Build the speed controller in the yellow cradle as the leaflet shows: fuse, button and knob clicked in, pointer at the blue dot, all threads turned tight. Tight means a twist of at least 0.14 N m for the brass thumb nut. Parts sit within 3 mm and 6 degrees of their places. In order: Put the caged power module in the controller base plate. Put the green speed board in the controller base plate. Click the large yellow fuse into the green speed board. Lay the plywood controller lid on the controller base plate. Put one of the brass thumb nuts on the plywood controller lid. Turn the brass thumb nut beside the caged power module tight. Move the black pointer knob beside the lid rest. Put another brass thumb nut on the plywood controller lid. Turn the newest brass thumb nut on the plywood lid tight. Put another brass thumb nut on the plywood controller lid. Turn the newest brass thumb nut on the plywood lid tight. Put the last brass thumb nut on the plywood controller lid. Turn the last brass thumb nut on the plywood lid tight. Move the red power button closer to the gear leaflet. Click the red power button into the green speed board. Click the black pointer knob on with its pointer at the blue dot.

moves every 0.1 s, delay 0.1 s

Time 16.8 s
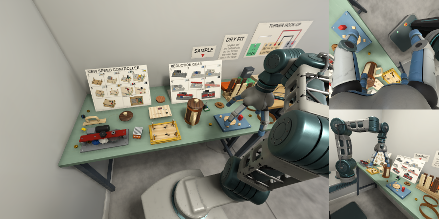C546 R586608343500600500407500463160t500407658i593500658m500593658r407500658e562552279

hold
R500497500
R500491500e500491500
R500484500e499483500
R500482500e499481500
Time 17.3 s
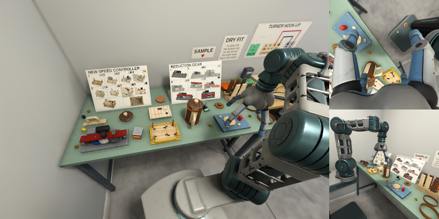C546 R586608343500600500407500463160t500407658i593500658m500593658r407500658e562553279

R500487500e500487500
hold
hold
hold
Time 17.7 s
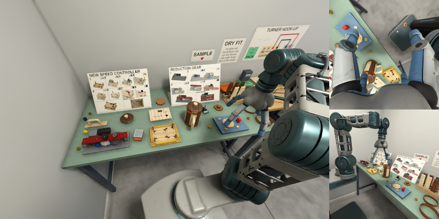C546 R586608343500600500407500463160t500407658i593500658m500593658r407500658e562552279

hold
R496500505t500503500i497500500m500497500r503500500
R492500512t500512500i488500500m500488500r512500500
R486500520e495500515
R481501525t500511499i489500499m500489499r511500499e487501519
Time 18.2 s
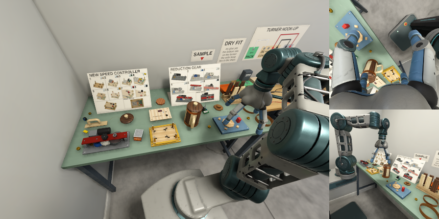C546 R585608345500600500407500463159t500411658i589500658m500589658r411500658e562552280

R472502531500501500500t500511499i490500499m500490499r510500499e477502522
R466502535500502500500t500512500i489500500m500489500r511500500e470502525
R459503535500503500500t500513500i488500500m500488500r512500500e471501524
R455503532500504499500t500513500i488500500m500488500r512500500e479500522
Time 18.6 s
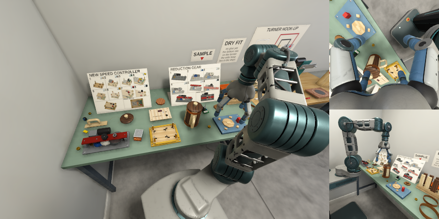C546 R574610357499600500406499465129t500427657i575500657m500575657r425500657e554552290

R453504529501505499500t500512500i488500500m500488500r512500500
R451507527501506500500t500512500i488500500m500488500r512500500
R449510524500506500500t500512500i488500500m500488500r512500500
R449512521500507500500t500505500i488500500m500488500r512500500
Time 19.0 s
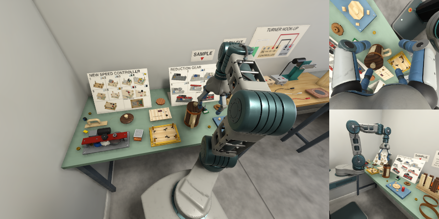C546 R555612370500600500404500472099t500443657i561500658m500561658r439500658e547552299

R448513517500507500500t500505500i495500500m500495500r505500500
R447513514500507500500t500502500i495500500m500495500r505500500
R447513511500507500500t500507499i491500499m500491499r509500499
R447515509501507501500t500501500i497500500m500497500r503500500
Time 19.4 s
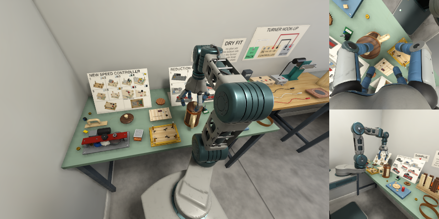C546 R532618378501600499402500482082t500450657i552500658m500552658r448500658e540552306

R447516506501507501500
R447517503500508501500
R447518500500507501500
R447519497500506500500i501500500m500501500r499500500
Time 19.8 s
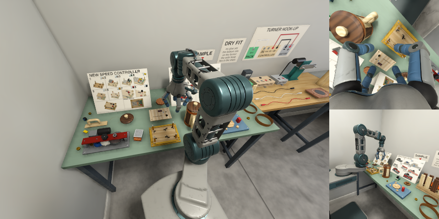C546 R510624381500600500400500493077t500452657i548500657m500548657r452500657e532552313

R448519493501506500500
R449520491501506501500
R451522488500505501500
R451523486500504501500
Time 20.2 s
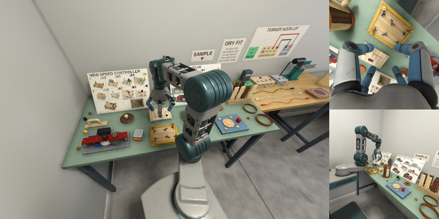C546 R488633378501600500400501503078t500451657i549500657m500549658r451500658e523552317

R452524482500503501500
R455524479500502501500
R460523477
R464522476
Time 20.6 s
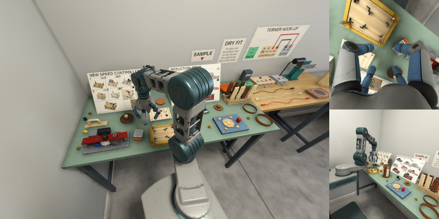C546 R467643371500600500400500508078t500451657i549500657m500549658r451500658e512552320

R471520478
R479517482
R489514490
R497512497500500500500
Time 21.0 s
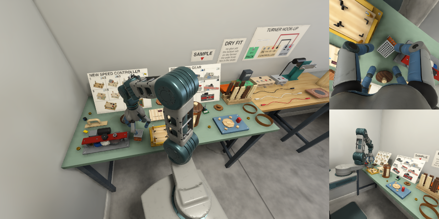C546 R455652362500600500400500508078t500451657i549500657m500549658r451500658e504553321

R500507500
hold
R500500500
hold
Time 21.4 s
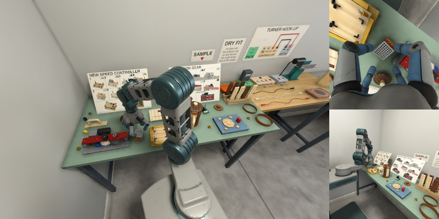C546 R454655361500600500400500508078t500451657i549500657m500549658r451500658e502553322

hold
R501505500t500502500i496500500m500496500r504500500
R502510500500501500500t500506499i490500498m500490498r510500498
R502516501t500503499i496500499m500496499r504500499
R502519501t500499500i502500500m500502500r498500500
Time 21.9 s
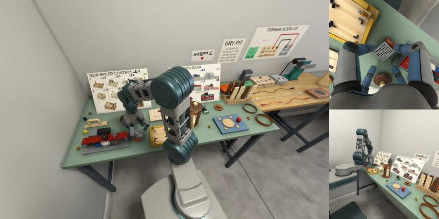C546 R454657361500600500400500508073t500454657i545500657m500545657r455500657e501553322

R501519500
R500517500
R500513500
R500509500
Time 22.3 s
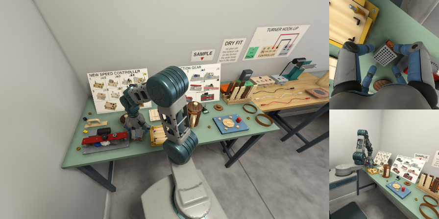C546 R454665361500600500400500509074t500453657i547500657m500547657r453500657e498555326

R500505500
hold
hold
hold
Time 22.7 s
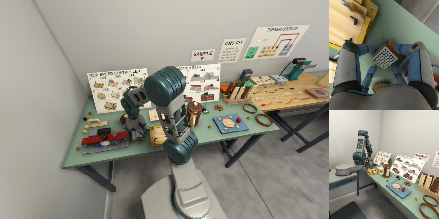C546 R454668361500600500400500509075t500453657i547500657m500547657r453500657e496555327

Rt500504500i496500500m500496500r504500500
hold
Rt500504500i496500500m500496500r504500500
Rt500504500i496500500m500496500r504500500
Rt500504500i496500500m500496500r504500500
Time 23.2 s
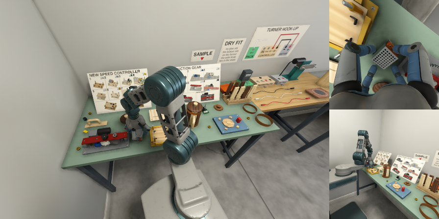C546 R454668361500600500400500509067t500457657i543500657m500543657r457500657e496555327

Rt500504500i496500500m500496500r504500500
Rt500504500i496500500m500496500r504500500
Rt500504500i496500500m500496500r504500500
Rt500504500i496500500m500496500r504500500
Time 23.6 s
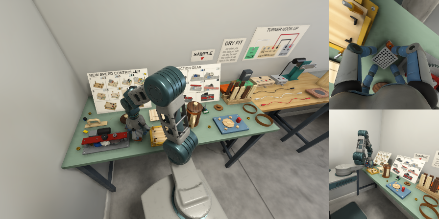C546 R454668361500600500400500509057t500462657i539500657m500538657r462500657e496555327

Rt500504500i501500500m500496500r504500500
Rt500504500m500496500r499500500
Rt500504500m500496500r499500500
Rt500499500i499500500m500499500r501500500
Rt500507497i487500496m500488496r513500496
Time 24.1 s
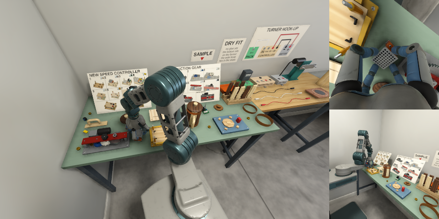C546 R454667361500600500400500509049t500467657i539500657m500535658r462500657e496555327

Rt500514494i476500491m500477490r524500491
Rt500520491i470500487m500470485r531500486
Rt500518492m500471486
Rr529500487
Rt500517493
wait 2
R500493500
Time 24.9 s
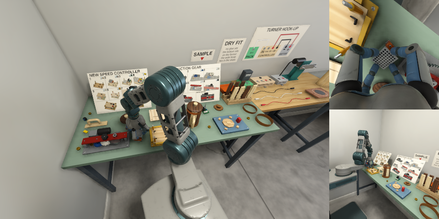C546 R454668361500600500400500509045t500469656i536500656m500533657r466500657e496555327

R501484500
R505475499500499500500t500511496i478500491m500479490r522500490
R509467500500496501500
R517462500500483500500t500512495i478500490m500478489r522500489
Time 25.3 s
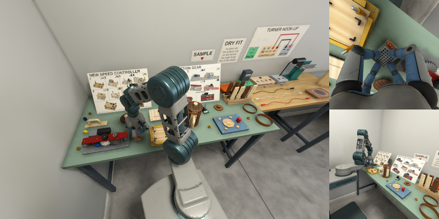C546 R455661361500600500400500508032t500475654i529500655m500526654r473500655e500554324

R523461500500469500500
R525469500500458500500
R524478500500453499500
R522485500500451499500
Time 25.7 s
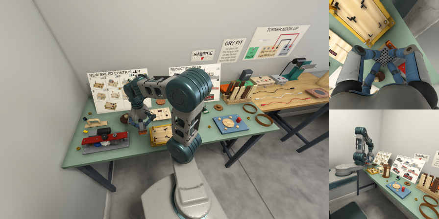C546 R463646361499600500405499469032t500475654i529500655m500526655r473500655e514552317

R521489500499450499500
R522493500499450499500
R522497500500451500500
R522499500500454500500
